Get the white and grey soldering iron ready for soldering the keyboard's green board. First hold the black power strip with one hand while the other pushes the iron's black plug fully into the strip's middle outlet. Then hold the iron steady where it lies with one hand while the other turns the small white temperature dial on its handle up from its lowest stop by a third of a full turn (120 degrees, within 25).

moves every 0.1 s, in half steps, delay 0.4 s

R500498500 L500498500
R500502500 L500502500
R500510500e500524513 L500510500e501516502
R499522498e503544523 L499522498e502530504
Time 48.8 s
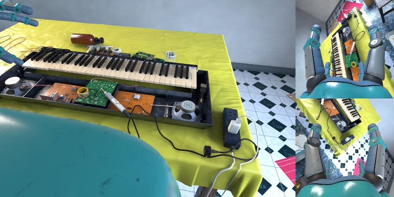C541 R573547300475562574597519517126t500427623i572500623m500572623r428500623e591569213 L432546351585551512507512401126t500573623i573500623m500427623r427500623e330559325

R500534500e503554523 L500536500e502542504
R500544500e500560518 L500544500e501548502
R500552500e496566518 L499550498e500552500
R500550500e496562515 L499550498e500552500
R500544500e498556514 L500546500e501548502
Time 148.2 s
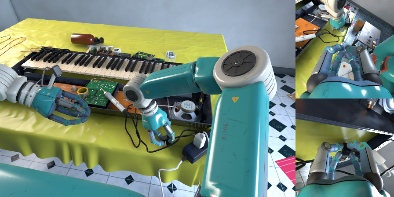C541 R519633351543589484568457441023t500486621i516500622m500522623r482500622e549552324 L459596341587550500545421458007t500511623i510500623m500490623r490500623e356614345

R497448499i485503492m499478489r515503493
R496428497503500505500i485503492m499478489r515503493
R497416495505498509500i485503492m499478489r515503493
R499414489507498514500i485503492m499478489r515503493e531452460
R500412487509498518500i485504493m499478489r515504493e539456453
R504414480511498521500i485504493m499478489r515504493e547462447
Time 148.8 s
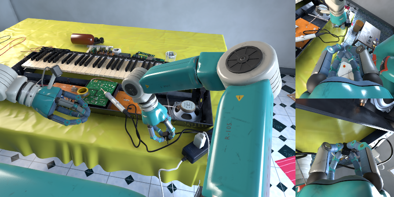C541 R518622351540590485570459441022t500486622i516500622m500522623r482500622e550547321 L459596341587550500545421458007t500511623i510500623m500490623r490500623e356614345

R512420474509498522500t500506497i485504493m499478489r515504493e553470442
R522426464508498521500i485504492m499478489r515504493e559476434
R531432455507498519500i485504492m499478489r515504493
R536442452505498520500i485504492m499478488r515504493
R538454452505498518500i485504492m499478488r515504493
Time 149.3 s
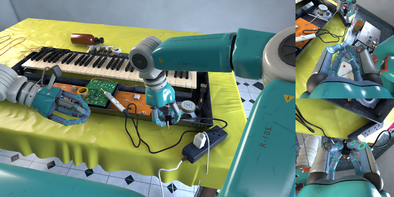C541 R519601347525597494576477440022t500486622i516500622m500522623r482500622e562536308 L459596341587550500545421458007t500511623i510500623m500490623r490500623e356613345

R536462455503500514500i485505492m499478488r515504493
R528468461501500511500i485505492m499479489r515505493
R516480478501500506500i486505492m499478488r514504493
R505492493i486504493m499480490r513504494
Ri486504493m499481490r513504494
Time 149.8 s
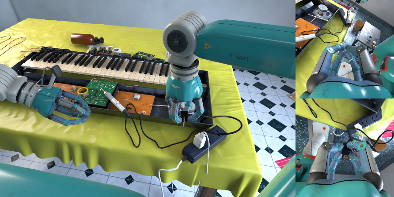C541 R529586333507600500580495440020t500486622i516500622m500519622r483500621e579535288 L459596341587550500545421458007t500511623i510500623m500490623r490500623e356614345

Ri486504493m499482491r513504494
Ri486504493r513504494
Ri486504492m499481490r512504493
Ri486504493m499481490r512504494
Ri486504492m499481490r512504494
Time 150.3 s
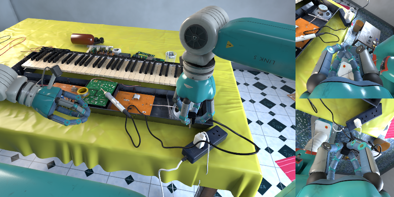C541 R530585332505600500580496441020t500485622i516500622m500518622r484500621e581536285 L459596341587550500545421458007t500511623i510500623m500490623r490500623e356614345

Ri486504492r512504494
Ri486504492r512504494
Ri486504492r512504494
Ri486504492r512504494
R504498496500498500500i486504492r512504494
R525502483501494502500i486504492r512504494
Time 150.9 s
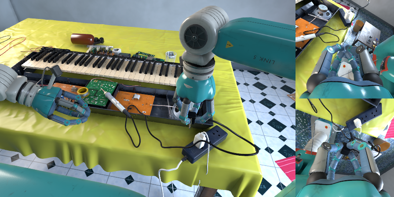C541 R530585332505600500580496441020t500485622i516500622m500518622r484500621e581536285 L459596341587550500545421458007t500511623i510500623m500490623r490500623e356613345

R546508470504490504500i486504492r512504494
R561512460507488505500i486504492m500482490r512504494
R569514459507486505500i486504492r512504494
R573520463509484504500i486504492r512504494
R575526467513482503500i486504493r512505495
R572532475519480502500i486504493r512505495
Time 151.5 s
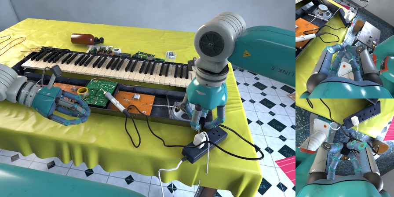C541 R541588325502600504585501447020t500486622i516500622m500518622r484500621e589541275 L459596341587550500545421458007t500511623i510500623m500490623r490500623e356614345

R568538484521478503500i486504493r512505495
R568542488523478502500i486505492r512505494
R567542491525480501500i486505492m500481490r512505494
R563540495526480503500i486505493r512505494e494548418
R555538502525480505500i486505493m500482490r512505494e492546430
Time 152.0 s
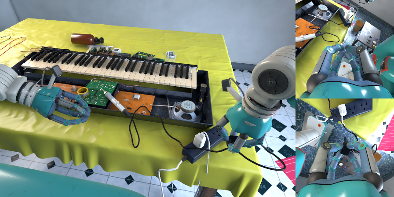C541 R560597319497598520593510465020t500485622i516500622m500518622r484500622e597555250 L459596341587550500545421458007t500511623i510500623m500490623r490500623e356614345

R542536508526484507500i486505493r512505494e490540445
R530534516527488509500i486505492r512505494
R522532520528488511500i486505492r512505494
R518532522529490512500i486505492r511505494
R516530523529492512500i486505493r511505494
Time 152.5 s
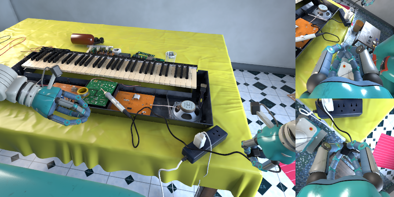C541 R575609320487590542597521485020t500485622i516500622m500518622r484500621e596568229 L459596341587550500545421458007t500511623i510500623m500490623r490500623e356613345

R514530522529492512500i486505492r511505494
R507530523530494514500i486505493m500482491r511505495
R500530522528498515500i486505493r511505495e499508498
R495526521525500514500i486505493r511505495e501500502
R493524517522502513500i486505493r511505495e502504504
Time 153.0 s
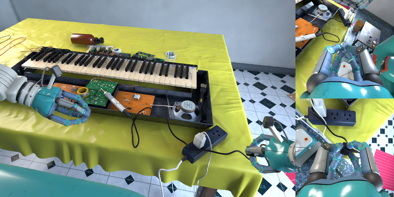C541 R579617327474575561594533499020t500485622i516500622m500518621r484500621e594573223 L459596341587550500545421458007t500511623i510500623m500490623r490500623e356613345

R494518514519502511500t500507496i486505492r511505494e503510505
R495512512515502508500i486505492r511505494e503514505
R496506506509502504500i486505493r511505495
Ri486505493r511505495
Ri486505493r511505495
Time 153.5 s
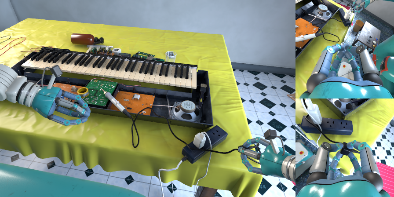C541 R578624333465554576589545509020t500485622i516500622m500518621r484500621e594575223 L459596341587550500545421458007t500511623i510500623m500490623r490500623e356613345

Ri486505493r511505495
Ri486505493r511505495
Ri485505493r511505495
R500498500i485505493r511505495
R498502501502500499500i485505493r511505495
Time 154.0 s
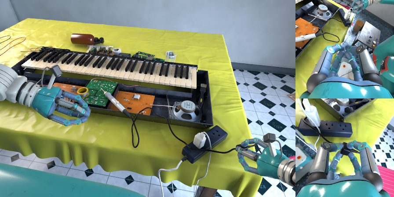C541 R577625334465552578589546509020t500485622i516500622m500518621r484500621e594577223 L459596341587550500545421458007t500511623i510500623m500490623r490500623e356613345

R497506504503502496500i485505493r511505495e503490505
R496506504504502496500i485505492r511505495e504486512
R496506504i485505492m501482491r511505495e504488507
R496506502503502496500i485505492m501482491r511505495e503490510
R497506504503502496500i485505492m501482491r511505495e504490507
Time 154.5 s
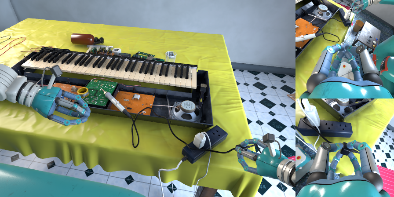C541 R577626335467552579589544509020t500485622i516500622m500518621r484500621e595576224 L459596341587550500545421458007t500511623i510500623m500490623r490500623e356614345

R497506504503502496500i485505492m501482491r511505495e504492512
R497506504503502496500i485505492m501482491r511505495e503494510
R496506502i485505492m501482491r511505495e502500508
R496504504504500498500i485505492m501482491r511505495e504500507
R496506504504502496500i485505492m501482491r511505495e504500507
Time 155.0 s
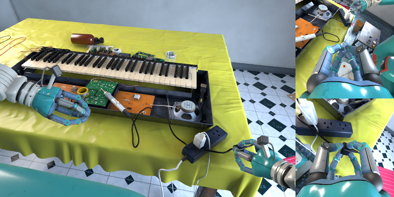C541 R576628336469550581591541509020t500485622i516500622m500518621r484500621e596573226 L459596341587550500545421458007t500511623i510500623m500490623r490500623e356613345

R497504504i485505492m501482491r511505495e503498505
R498502501i485505492m501482491r511505495e501502502
R499502498i485505492m501482491r511505495e501500502
R499502498i485505492m501482491r511505495e501500502
Ri485505492m501482491r511505495e501498502
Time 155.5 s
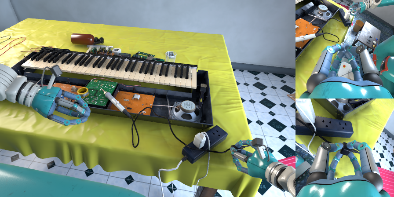C541 R575630337472549582592538509020t500485622i516500622m500518621r484500621e596573228 L459596341587550500545421458007t500511623i510500623m500490623r490500623e356614345

R502500499i485505492m501482491r511505495
R502500499i485505491m501482491r511505495e501494506
R499502498i485505491m501482491r511505495e502492508
Ri485505491m501483491r511505495
R499496498i485505492m501483492r510505496
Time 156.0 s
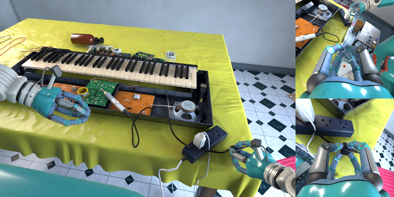C541 R575631337472549582592539509020t500485622i516500622m500518621r484500621e597573229 L459596341587550500545421458007t500511623i510500623m500490623r490500623e356614345

Ri484505492m501483491r510505495
Ri485505492m501483491r510505495
Ri485505492m501483491r510505495
Ri485505492m501483491r510505495
Ri485505492m501483491r510505495
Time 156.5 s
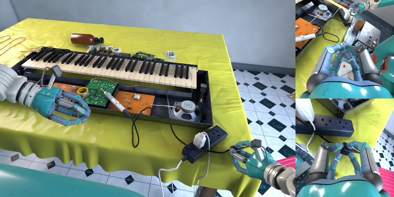C541 R575632337472549582592539509020t500485622i516500622m500518621r484500621e597571230 L459596341587550500545421458007t500511623i510500623m500490623r490500623e356614345

R499498498t500506497i487505493m501485493r508505496
R499500498t500504498i489505495m501488494r506504497
R499502498t500503499i491504497m501490496r504504499
R501500497t500502499i493504497m501491496r502503499
R502500495496500500500i493503497m502492497r501503500
R501500493495500498500i493503497m502493497r501503500
R500500491495500498500t500502499i494503497m502494498r500502500
R502500490495500498500i494503498m502494498r500502500
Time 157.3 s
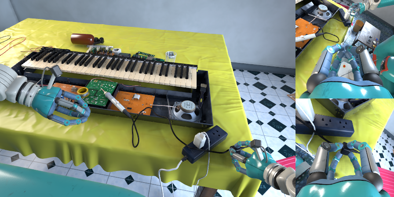C541 R575632337472549582592538509020t500485622i517500622m500518622r484500622e597572230 L459596341587550500545421458007t500511623i510500623m500490623r490500623e356613345

R502502490493500499500i494503498m502494498r500502500
R500502491i495502498m502494498r500502500
R501502493496498500500t500501500i494502498m502494498r500502500
Ri494502498m502494497r500502500
Ri494502498m502494498r500502500
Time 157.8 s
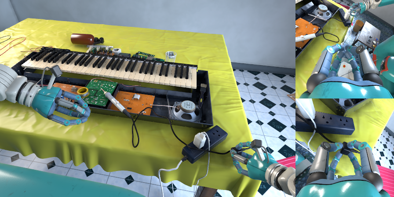C541 R576632335473553580593537507021t500484622i517500622m500519622r483500622e596567230 L459596341587550500545421458007t500511623i510500623m500490623r490500623e356613345

R499502498i494502498m502495498r499502500
Ri494502497m502495498r499502500
Ri496502498m501496498r500501500
R501500497501500502500t500501500i499500500m500499500
R500500496502502504500t500499500i501500500m500501500r499500500
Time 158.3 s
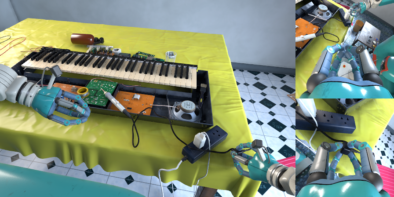C541 R576632335472555579593537507021t500484622i518500623m500518622r483500622e596567230 L459596341587550500545421458007t500511623i510500623m500490623r490500623e356613345

R502498495504504507500t500497500i502500500m500502500r497500500
R502500495503504510500t500496500i503500500m500503500r496500500
R502498495501506511500t500496500i503500500m500503500r496500500
R501498497499506512500m500502500
R499498498499504507500t500499500m500499500
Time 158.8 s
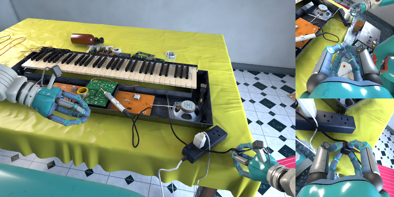C541 R576632334472552580591540506023t500483623i520500623m500520622r482500622e596569228 L459596341587550500545421458007t500511623i510500623m500490623r490500623e356613345

hold
hold
hold
R502496499493502499500t500497500i502500500m500503500r498500500
R499494498485504501500t500496500m500504501r497500501
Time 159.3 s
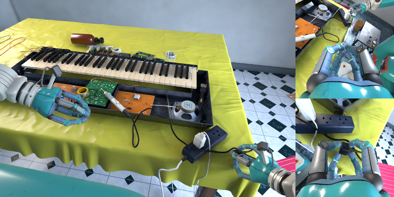C541 R576632334471550581588547503029t500479623i522500623m500521622r479500622e596571226 L459596341587550500545421458007t500511623i510500623m500490623r490500623e356613345

R497494499480506501500i502500500
R496496500480504501500m500503501r498500501
R494496501479504502500i501500500
R496494500477506503500
R497494499472508503500r499500500
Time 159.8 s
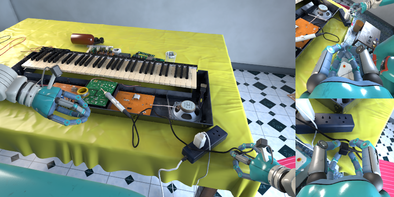C541 R577632333473559576588546495035t500475623i524500623m500524623r476500623e596563231 L459596341587550500545421458007t500511623i510500623m500490623r490500623e356613345

R498494501470508502500
R499494503471508501500
R501494502478506500500
R500496500482504500500
R500496500
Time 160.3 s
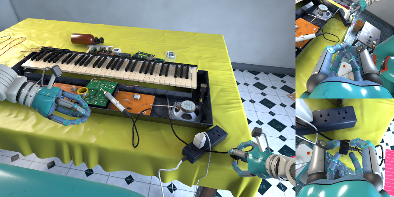C541 R576631333476575562587545480037t500475623i525500623m500525623r475500623e596556238 L459596341587550500545421458007t500511623i510500623m500490623r490500623e356613345

R500496500497502499500t500500501
hold
hold
hold
hold
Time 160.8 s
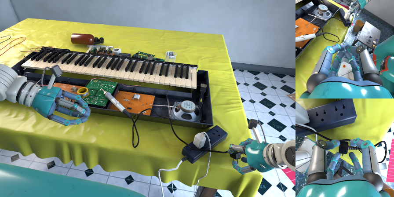C541 R576631334478582552586541471037t500475623i525500623m500525623r475500623e597557241 L459596341587550500545421458007t500511623i510500623m500490623r490500623e356613345

hold
Rt500500499
hold
R500498500497500499500
R496498502490502498500
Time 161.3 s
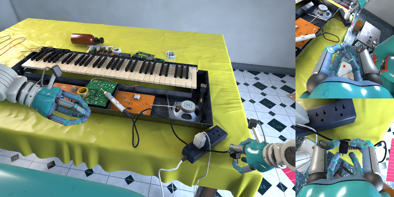C541 R576631334478582552586541471037t500475624i525500623m500525623r475500623e597557241 L459596341587550500545421458007t500511623i510500623m500490623r490500623e356613345

R494498505483506497500
R494496505478510496500
R496496504476510497500
R497496504478510496500
R498496501482508496500t500500501
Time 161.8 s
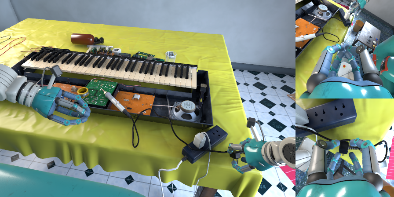C541 R575631334480586547586538466037t500475623i525500623m500525623r475500623e598558244 L459596341587550500545421458007t500511623i510500623m500490623r490500623e356613345

R500496500490504498500
hold
R499498498
Rt500506500i496500500m500495500r505500500
hold
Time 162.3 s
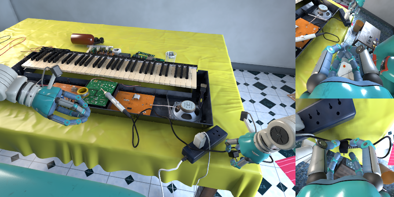C541 R575631335486594532584528453037t500475623i525500623m500525623r475500623e599562250 L459596341587550500545421458007t500511623i510500623m500490623r490500623e356613345

Rt500504500i495500500m500495500
Rt500499500i495500500m500494500r505500500
Rt500503499i498500499m500498499r502500499
Rt500507497i493500497m500493497r507500497
Rt500510496i489500495m500489495r511500495
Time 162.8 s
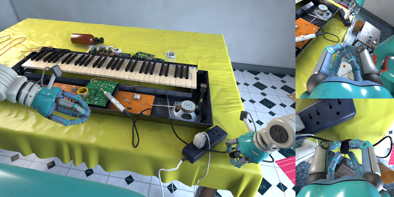C541 R575631335486594532584529453029t500479624i522500623m500521624r478500623e599562251 L459596341587550500545421458007t500511623i510500623m500490623r490500623e356613345

hold
hold
hold
hold
hold
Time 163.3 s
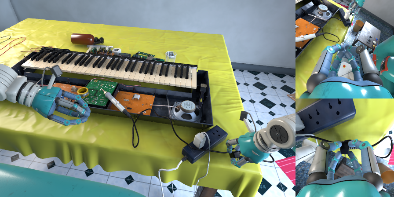C541 R575631335486594532584529453026t500481623i521500623m500520623r480500623e599562250 L459596341587550500545421458007t500511623i510500623m500490623r490500623e356613345

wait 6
Re502504499
hold
R501498497e501502497
Re501502497
R501498497e502504499
Re504512494
hold
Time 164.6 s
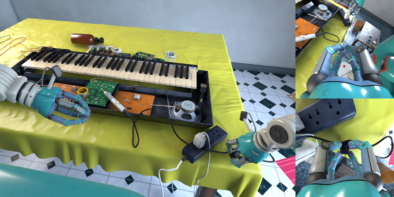C541 R575631335486594532584529454026t500481623i521500623m500520623r480500623e599562250 L459596341587550500545421458007t500511623i510500623m500490623r490500623e356614345

R502498499501502502500e504516494
Re504520496
Re506524495
Re508532494
Re511550495
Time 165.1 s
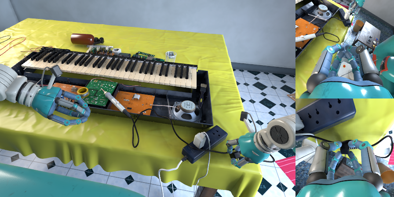C541 R575631335486594532584529454026t500481623i521500623m500520623r480500623e600564249 L459596341587550500545421458007t500511623i510500623m500490623r490500623e356614345

Re511558495
R502496495508500503500e504542482
R501494493517500507500
R500494491523500511500
R501494493530502512500
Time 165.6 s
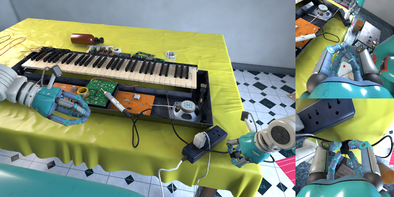C541 R575631335485594532584529454026t500481623i521500623m500520623r480500623e602575248 L459596341587550500545421458007t500511623i510500623m500490623r490500623e356614345

R504496494533502512500
R504496494533502512500
R502496495532502511500
R502498495533502512500
R500500496533500512500
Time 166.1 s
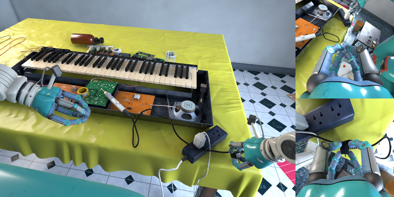C541 R575630334478584550580544461026t500481623i521500623m500520623r480500623e601592234 L459596341587550500545421458007t500511623i510500623m500490623r490500623e356614345

R500502496531500513500
R501502497530502512500
R501504497531502509500
R499504498529502508500
R499504498524502508500
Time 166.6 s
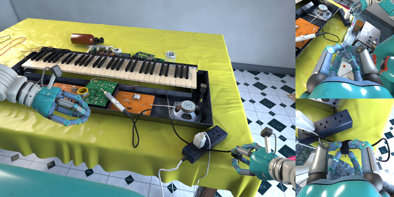C541 R575630333469559575573565479026t500481623i521500623m500520623r480500623e593612221 L459596341587550500545421458007t500511623i510500623m500490623r490500623e356614345

R500504500517500507500
R500504500511500504500
R499502498505500502500
hold
hold
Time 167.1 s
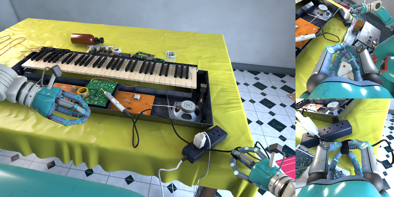C541 R575631333466538586567574494026t500481623i521500623m500520623r480500623e583627216 L459596341587550500545421458007t500511623i510500623m500490623r490500623e356614345

R501494497487500496500
R502488495476498492500
R501486493470498490500
R503486492468500489500
R503484492467498488500
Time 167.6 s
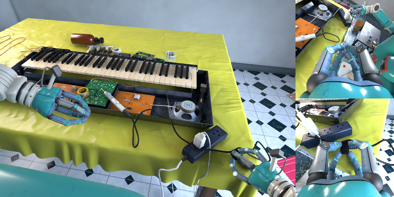C541 R575632333466535587566575496026t500481623i521500623m500520623r480500623e584626216 L459596341587550500545421458007t500511623i510500623m500490623r490500623e356614345

R502482495468498489500
R502482495466498490500
R501482493468498489500
R503478492473498491500
R503476492479500493500
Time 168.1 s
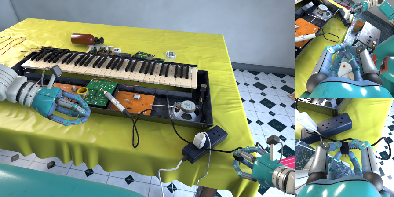C541 R576629331471565570574562474026t500481623i521500623m500520623r480500623e595607221 L459596341587550500545421458007t500511623i510500623m500490623r490500623e356614345

R502482495487500496500
hold
hold
R499498498
R499498498503500501500
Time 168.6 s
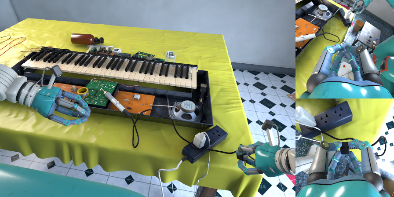C541 R576625329476581554579549462026t500481623i521500623m500520623r480500623e600592229 L459596341587550500545421458007t500511623i510500623m500490623r490500623e356614345

R501504497513500504500
R501508497525498510500
R501512497531498513500
R500512500533498512500
R500514500535500511500
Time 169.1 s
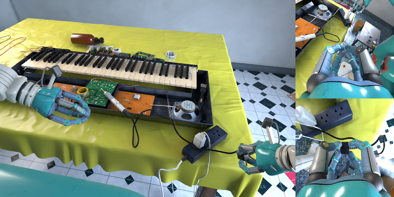C541 R576625329475580554579549463026t500481623i521500623m500520623r480500622e599595227 L459596341587550500545421458007t500511623i510500623m500490623r490500623e356614345

R498514501536500513500
R499514503533500512500
R500512504532502511500
R497510504529502508500
R496508502524500508500
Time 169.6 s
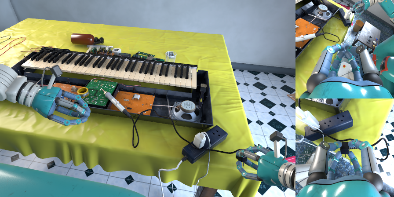C541 R576628329466557575572567482026t500481623i521500623m500520623r480500622e590616217 L459596341587550500545421458007t500511623i510500623m500490623r490500623e356614345

R498508501516500505500
R499508503511500504500
R498504501
hold
hold
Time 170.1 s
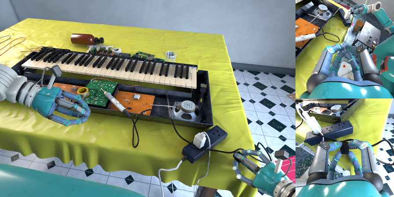C541 R576631330462532587565576501026t500481623i521500623m500520623r480500622e578632215 L459596341587550500545421458007t500511623i510500623m500490623r490500623e356614345

R500498500500500500500
hold
hold
hold
R500498500497500499500t500507497i492500497m500491496r508500497
R500500500495500498500t500503499i496500499m500496499r503500499
